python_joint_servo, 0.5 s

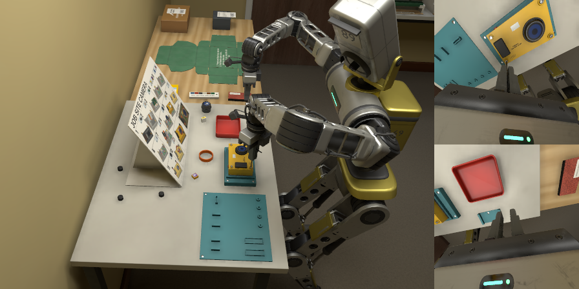R joints 103 69 -100 123 -85 89 -126, 360 -270 123, 0 0 -100, 0 -100 0, 16. L joints 120 24 -119 118 109 -65 38, 350 70 115, 0 0 -100, -70 -72 0, 2. Torso joints 377. Base. Camera 476 947 942, 0 -75 -67, -100 -3 4
right.servo_j([1.804, 1.199, -1.747, 2.148, -1.477, 1.556, -2.204])
right.gripper.move(0.016)
left.servo_j([2.100, 0.423, -2.074, 2.055, 1.904, -1.134, 0.666])
left.gripper.move(0.002)
torso.move(0.377)
base.move(0.000, 0.000, 0.000)

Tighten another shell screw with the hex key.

right.servo_j([1.803, 1.198, -1.747, 2.146, -1.478, 1.555, -2.205])
left.servo_j([1.994, 0.466, -1.976, 2.053, 1.827, -1.223, -0.483])
left.gripper.move(0.000)
